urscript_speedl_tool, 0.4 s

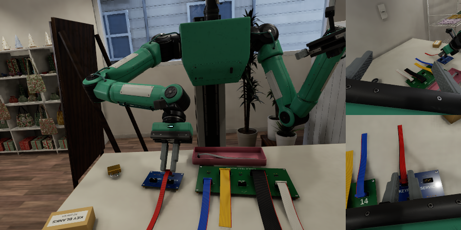R -40 305 505, -17 72 -67, -97 1 26, 16. L 415 41 637, -72 7 -69, -63 37 68, 110. Camera 363, -3 30 95, 100 9 0

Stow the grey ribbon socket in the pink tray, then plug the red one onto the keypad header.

speedl(in_tool([-0.017, 0.001, 0.019, 0.00, 0.00, 0.00]), a=5) # right
rq_move(255) # right
speedl(in_tool([0.000, 0.000, -0.001, 0.00, 0.00, 0.00]), a=5) # left
rq_move(0) # left
